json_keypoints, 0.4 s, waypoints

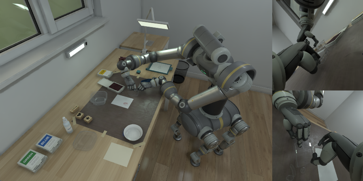R 650 -264 55, -2 8 -100, -21 97 8, 17, tips 15 19 92, 14 59 92, 5 37 53, -9 36 47, -18 35 43. L 593 -274 17, 64 -9 -76, -76 7 -65, 0, tips 18 -37 68, 13 -49 107, 5 -36 62, -8 -33 56, -19 -32 50. Camera 987 614 874, -29 -69 -66, -92 39 0
{"right": {"points": [653.1, -273.7, 174.3, 654.1, -282.1, 53.2, 646.3, -246.2, 56.3], "thumb": [14.5, 18.8, 92.3], "index": [13.9, 59.0, 92.1], "middle": [5.1, 37.5, 53.0], "ring": [-8.9, 36.3, 46.9], "little": [-18.3, 35.1, 42.9]}, "left": {"points": [516.1, -263.1, 108.8, 585.1, -273.4, 10.7, 600.3, -274.9, 23.6], "thumb": [17.7, -36.9, 67.5], "index": [12.9, -49.3, 106.9], "middle": [5.2, -36.3, 62.3], "ring": [-8.1, -33.4, 56.0], "little": [-18.9, -32.3, 50.3]}}

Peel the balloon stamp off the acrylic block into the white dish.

{"right": {"points": [680.0, -272.3, 184.3, 679.8, -273.3, 63.8, 676.3, -252.0, 65.6], "thumb": [15.9, 40.0, 79.7], "index": [17.0, 40.6, 84.6], "middle": [5.2, 37.5, 53.0], "ring": [-9.1, 36.6, 46.5], "little": [-17.9, 35.1, 42.9]}, "left": {"points": [527.1, -259.7, 101.5, 591.9, -266.8, 0.2, 607.7, -268.4, 12.4], "thumb": [17.5, -37.6, 67.3], "index": [21.2, -14.4, 89.0], "middle": [5.2, -36.3, 62.2], "ring": [-8.1, -33.5, 55.9]}}
